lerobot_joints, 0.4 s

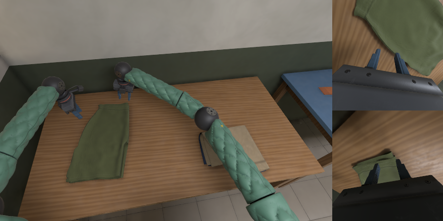R joints 90 1 -75 47 -96 96 70, 1000 127 79, -1 11 -99, -42 -90 -10, 46. L joints 112 45 -113 74 118 -86 -62, 918 382 128, -6 -19 -98, -100 -4 7, 40. Torso joints 461. Base. Camera 232 161 913, 56 -23 -79, -34 -94 3
{"right_j1.pos": 89.5, "right_j2.pos": 1.2, "right_j3.pos": -75.1, "right_j4.pos": 46.6, "right_j5.pos": -95.9, "right_j6.pos": 95.6, "right_j7.pos": 69.7, "right_grip.pos": 42, "left_j1.pos": 112.3, "left_j2.pos": 45.0, "left_j3.pos": -112.9, "left_j4.pos": 74.0, "left_j5.pos": 117.9, "left_j6.pos": -86.1, "left_j7.pos": -62.5, "left_grip.pos": 36, "t1.pos": 460.5, "forward.pos": 0.0, "left.pos": 0.0, "turn_left.pos": 0.0}

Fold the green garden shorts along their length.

{"right_j1.pos": 89.6, "right_j2.pos": 1.0, "right_j3.pos": -75.4, "right_j4.pos": 46.0, "right_j5.pos": -95.2, "right_j6.pos": 95.8, "right_j7.pos": 52.6, "right_grip.pos": 42, "left_j1.pos": 110.9, "left_j2.pos": 42.1, "left_j3.pos": -112.2, "left_j4.pos": 70.0, "left_j5.pos": 117.8, "left_j6.pos": -86.7, "left_j7.pos": -66.3, "left_grip.pos": 36, "t1.pos": 460.7, "forward.pos": 0.0, "left.pos": 0.0, "turn_left.pos": 0.0}
